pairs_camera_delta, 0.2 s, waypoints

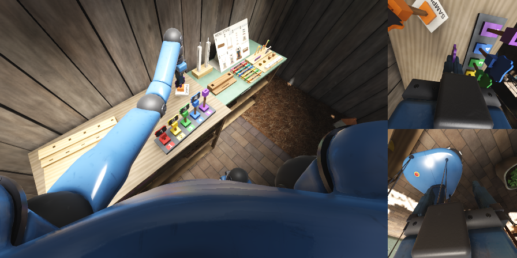R 185 306 737, 0 47 88, 99 -12 7, 94. L -80 -279 744, 3 45 89, 69 64 -34, 4. Base. Camera 1544, 0 -48 -88

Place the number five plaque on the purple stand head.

R: position x=+0 y=+0 z=+0 | L: position x=+48 y=+0 z=-24 rotation rx=-0.5 ry=-0.7 rz=-0.2 grip=-4 | base forward=+0 left=+0 turn_left=+0.0
